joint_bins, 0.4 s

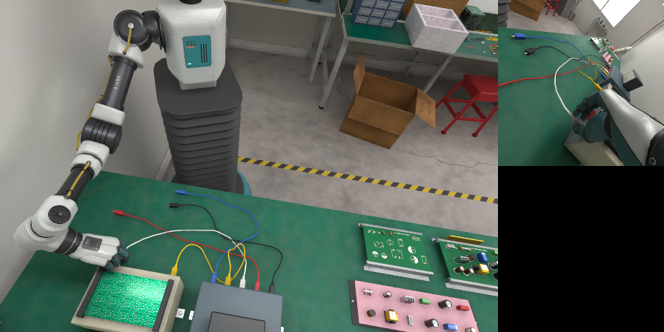R joints 43 27 59 62 -95 -86, 551 -349 71, 11 5 -99, 22 97 7, 10, tips 16 38 124, 27 63 128, 7 63 127, -10 41 63, -21 40 57. Torso joints 333. Base. Camera 894 -105 870, -58 23 -78, 28 96 8

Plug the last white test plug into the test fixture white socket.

135 127 117 126 124 117 0 128 128 128 128 128 128 128 128 128 128 128 129 128 128 129 128 128 128 128
